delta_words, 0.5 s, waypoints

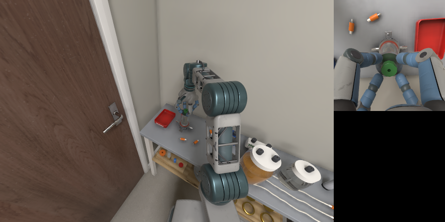R 117 567 570, 0 100 0, -16 0 99, 44, tips 0 -31 158, 31 0 158, 0 32 157, -32 0 157. Base. Camera 723, 0 71 70, 100 0 0

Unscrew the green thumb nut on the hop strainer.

R right 1 up 1 cw 60 close 1t500500499i500500500m500501500r499500500
